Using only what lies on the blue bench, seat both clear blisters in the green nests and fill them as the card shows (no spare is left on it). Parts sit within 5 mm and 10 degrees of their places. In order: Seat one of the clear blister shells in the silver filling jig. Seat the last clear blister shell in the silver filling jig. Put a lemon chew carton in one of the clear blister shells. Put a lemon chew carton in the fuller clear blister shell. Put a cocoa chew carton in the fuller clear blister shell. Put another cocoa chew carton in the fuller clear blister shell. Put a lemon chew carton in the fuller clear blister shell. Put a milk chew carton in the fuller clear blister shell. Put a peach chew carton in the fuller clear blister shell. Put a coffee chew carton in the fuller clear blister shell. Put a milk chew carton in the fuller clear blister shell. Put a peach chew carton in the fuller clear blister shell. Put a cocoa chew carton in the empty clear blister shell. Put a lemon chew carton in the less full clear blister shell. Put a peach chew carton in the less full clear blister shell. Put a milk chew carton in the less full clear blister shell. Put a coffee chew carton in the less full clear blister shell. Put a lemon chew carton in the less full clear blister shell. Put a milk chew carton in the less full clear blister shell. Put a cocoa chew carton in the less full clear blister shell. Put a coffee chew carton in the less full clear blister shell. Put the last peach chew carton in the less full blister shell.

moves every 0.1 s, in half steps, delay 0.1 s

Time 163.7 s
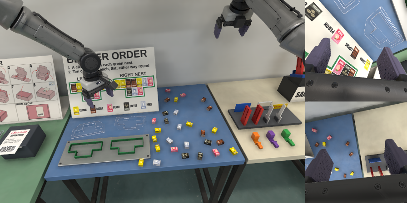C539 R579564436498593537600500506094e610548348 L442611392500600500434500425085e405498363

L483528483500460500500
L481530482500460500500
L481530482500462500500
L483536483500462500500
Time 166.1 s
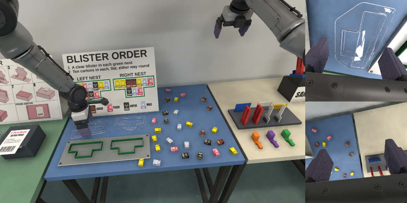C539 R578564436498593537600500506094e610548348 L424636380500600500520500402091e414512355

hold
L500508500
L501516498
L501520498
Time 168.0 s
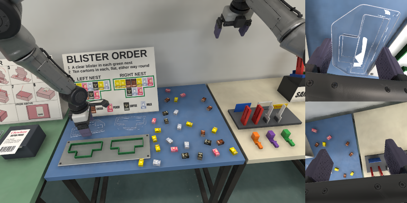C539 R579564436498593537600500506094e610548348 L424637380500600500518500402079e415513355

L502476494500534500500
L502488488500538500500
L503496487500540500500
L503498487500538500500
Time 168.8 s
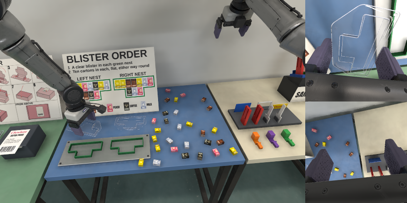C539 R578564436498593537600500506094e610548348 L425631376500600501466501406079e410507358

L503500487500538500500e498498506
L502500488500538500500
L502500488500538500500
L502500488500538500500
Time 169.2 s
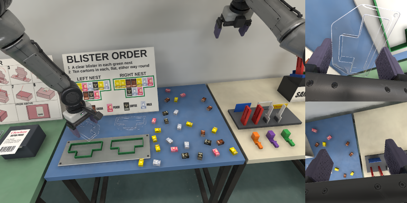C539 R578564436498593537600500506094e610548348 L426631373501600500443500418079e409506359

L503500487500538500500
L502500488500538500500
L502500488500538500500
L502500488500540500500
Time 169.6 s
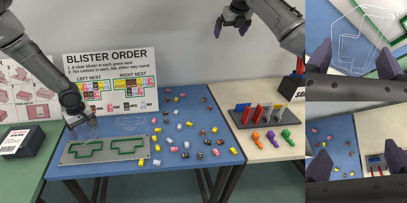C539 R579564436498593537600500506094e610548348 L426631370501600500420501440079e409506360

L503500487500540500500
L503500487500538500500
L503500487500538500500
L502500488500538500500
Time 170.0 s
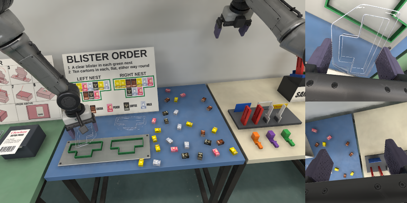C539 R579564436498593537600500506094e610548348 L427631368501600500406501466079e409505360

L502500488500538500500
L502500488500540500500
L503500487500540500500
L502500488500538500500
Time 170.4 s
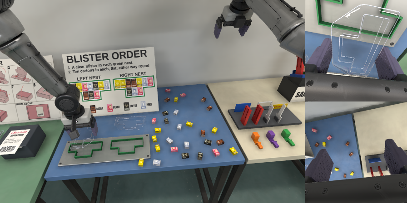C539 R578564436498593537600500506094e610548348 L427631365501600500400501494079e409505361

L502500488500538500500
L502500488500538500500
L503500487500538500500
L503500487500540500500e499502510
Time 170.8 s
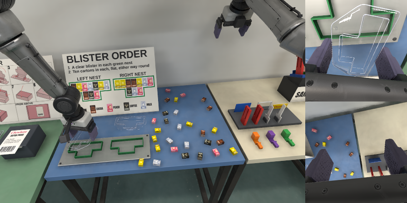C539 R578564436498593537600500506094e610548348 L428631363501600500403501523079e409505361

L502500488500540500500
L501500490502538501500
L502500486499538502500
L504500485499538502500
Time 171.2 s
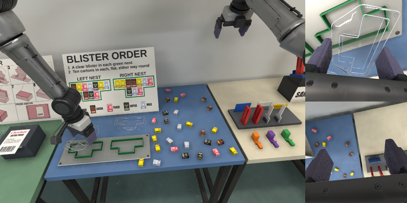C539 R578564436498593537600500506094e610548348 L428631360500600500413500550079e409505363

L503500490500538500500
L503500487500538500500
L502500488500540500500
L502500488500540500500
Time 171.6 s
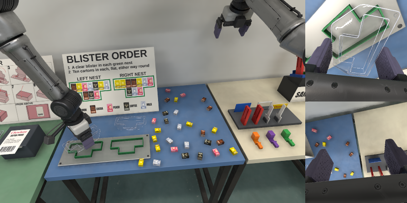C539 R578564436498593537600500506094e610548348 L429631357500600500431500572079e409506364

L502500488500538500500
L503500487500538500500
L502500488500538500500
L502500488500538500500
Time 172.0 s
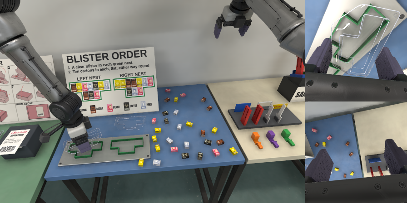C539 R578564436498593537600500506094e610548348 L429631355500600500455500589079e409506364

L502500488500538500500
L502502491500538500500e502506513
L501508496500532500500
L500514497500524500500
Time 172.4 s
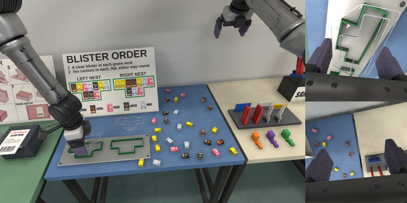C539 R578564436498593537600500506094e610548348 L430631352500600500482500598079e409507366

L501510496500514500500
hold
hold
L497510500
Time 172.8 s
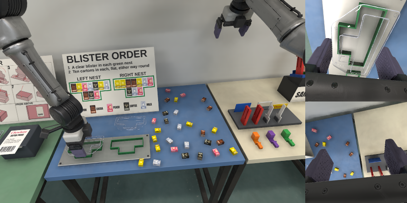C539 R579564436498593537600500506094e610548348 L430633352500600500493500600079e410509366

L497520500
L500522500
L499518502500502500500
L499512502
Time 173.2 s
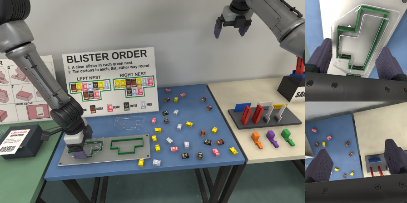C539 R579564436498593537600500506094e610548348 L430636352500600500493500600079e412511366

L499508504500500500512
hold
hold
hold
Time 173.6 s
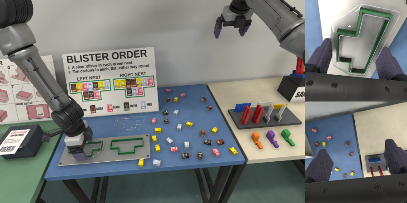C539 R578564436498593537600500506094e610548348 L429638352500600500494500600079e413513366

hold
L500502500
hold
L500492500
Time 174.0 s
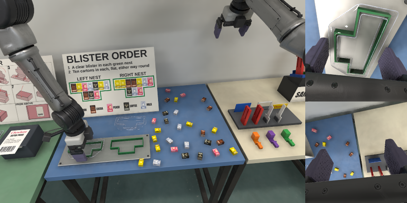C539 R579564436498593537600500506094e610548348 L429638352500600500494500600091e413513366

L502486501
L506482505
L514480512500502500500
L529478524
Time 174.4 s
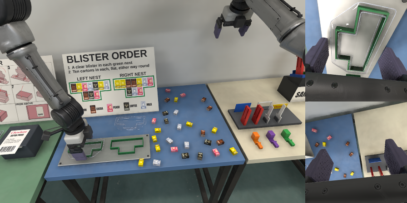C539 R578564436498593537600500506094e610548348 L430636353500600500494500600091e412511366

L544480537500502500500
L563488553500504500500
L575496563
L581500566500502500500e519524552
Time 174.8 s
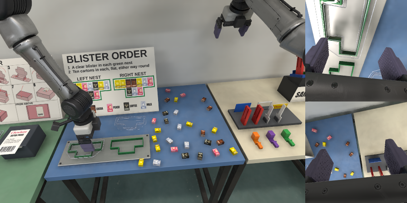C539 R578564436498593537600500506094e610548348 L439632360500600500496500600091e411510372

L581502566500504500500
L580502567
L578502566500502500500
L569508558500502500500
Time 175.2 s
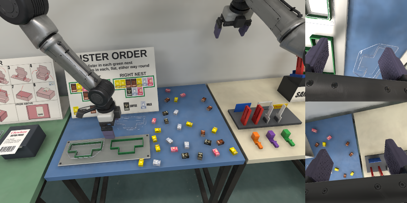C539 R578564436498593538600500506094e610548348 L456632375500600500498500600091e415515383

L558516549500504500500
L543520536
L528516523500502500500
L512508510
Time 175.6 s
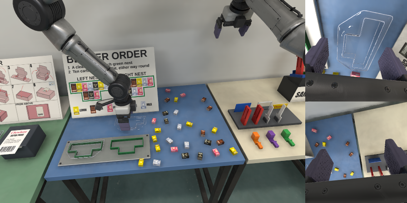C539 R579564436498593537600500506094e610548348 L468635385500600500500500600091e422522390

L503504503
hold
hold
L501504496
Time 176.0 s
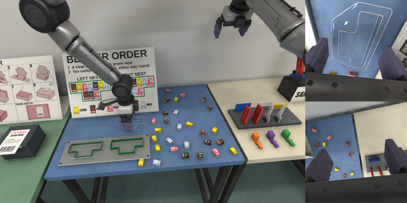C539 R578564436498593537600500506094e610548348 L470636387500600500501500600091e423523391

L501510493
L501516496
L498518499
L500516500
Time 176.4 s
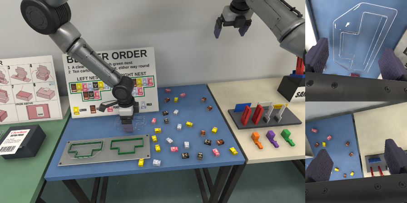C539 R579564436498593537600500506094e610548348 L470638386500600500501500600091e424524391

L500512500
hold
hold
L500500500500500500485
